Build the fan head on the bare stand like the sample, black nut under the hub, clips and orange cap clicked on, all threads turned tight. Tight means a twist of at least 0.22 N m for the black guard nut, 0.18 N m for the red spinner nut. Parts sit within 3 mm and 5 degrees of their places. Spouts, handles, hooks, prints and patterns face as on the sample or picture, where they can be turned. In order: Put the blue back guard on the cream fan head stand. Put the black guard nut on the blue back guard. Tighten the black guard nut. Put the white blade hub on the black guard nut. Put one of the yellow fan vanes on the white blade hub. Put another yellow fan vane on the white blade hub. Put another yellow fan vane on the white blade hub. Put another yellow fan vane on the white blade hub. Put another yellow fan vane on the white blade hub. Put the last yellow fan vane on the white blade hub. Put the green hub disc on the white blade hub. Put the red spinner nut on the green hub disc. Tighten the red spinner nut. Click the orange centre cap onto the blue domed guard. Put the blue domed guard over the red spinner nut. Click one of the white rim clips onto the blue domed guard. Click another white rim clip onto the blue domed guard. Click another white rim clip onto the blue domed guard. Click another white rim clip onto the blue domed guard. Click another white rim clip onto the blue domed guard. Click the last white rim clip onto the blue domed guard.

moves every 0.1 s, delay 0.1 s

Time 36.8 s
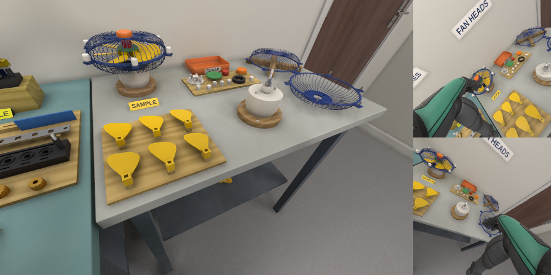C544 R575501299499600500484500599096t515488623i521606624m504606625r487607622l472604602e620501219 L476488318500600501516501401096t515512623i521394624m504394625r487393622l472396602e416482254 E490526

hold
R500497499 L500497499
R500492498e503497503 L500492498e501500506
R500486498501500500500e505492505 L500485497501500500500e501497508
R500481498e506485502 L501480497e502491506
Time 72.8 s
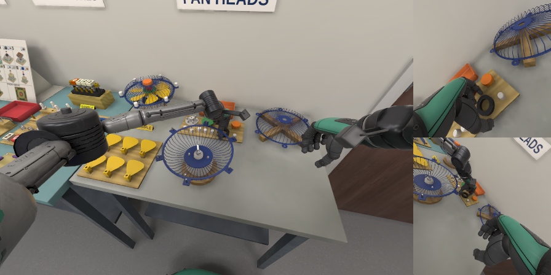C546 R565584318500600500481500598030t515524625i521569626m504570626r488570622l473572609e625543229 L516621380501600500461500408040t515491624i515415625m506457574r490460566l478461560e435559311 E513542

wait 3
Lt500494500i500505500
hold
Lt500494500i500505500
Lt500496500i500505500
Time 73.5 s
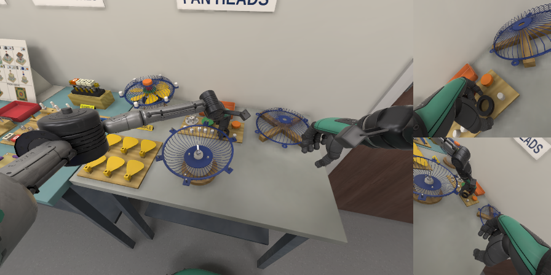C546 R565584318500600500481500598030t515524625i521569626m504570626r488570622l473572609e625543229 L516621380501600500461500408034t515487624i515419625m506457574r490460566l478461560e435559311 E513542

Lt500497500i500505500
Lt500497500i500505500
Lt500501500i500501500
Lt500494499i500505499m500500499r500500499l501500499
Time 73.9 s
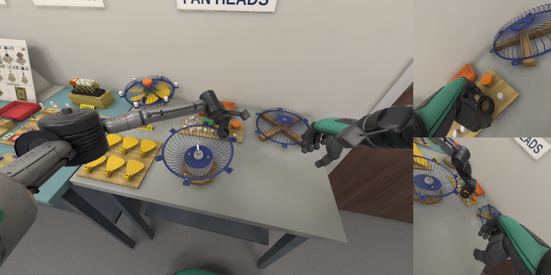C546 R565584318500600500481500598030t515524625i521569626m504570626r488570622l473572609e625543229 L516621380501600500461500408029t515485624i515424625m506457574r490460566l478461560e435559311 E513542

Lt501487498i501511498m500500497r500500497l501500497
Lt501482497i501516497
Lm500500497r500500497l501500497
Lt501483497i502517497m500500497r500500497
Lm500500497r500500497l500500498
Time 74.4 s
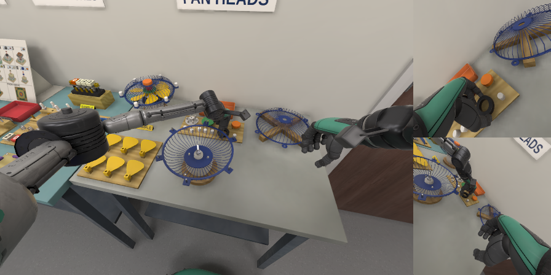C546 R565584318500600500481500598030t515524625i521569626m504570626r488570622l473572609e625543229 L516621380501600500461500408026t515482624i515425625m506456571r490460562l479461556e435559311 E513542

Lm500500497r500500497l500500498
Lm500500497r500500497l500500498
L500495500
L500488500t501482497m500500497r500499498l500499498
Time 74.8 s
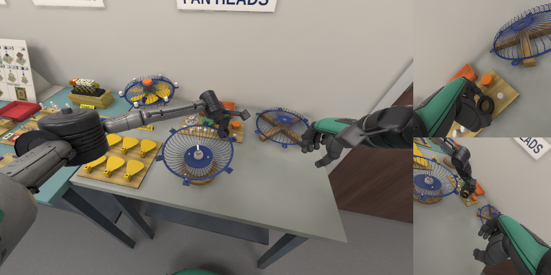C546 R565584318500600500481500598030t515524625i521569626m504570626r488570622l473572609e625543229 L516621380501600500461500408026t515482624i516426625m506456567r491460559l479461553e435559311 E513542

L499478499
L498467496500499500500
L496458492500497500500m500499498r499499499l500499499e488482503
L493453486500495500500e485479503
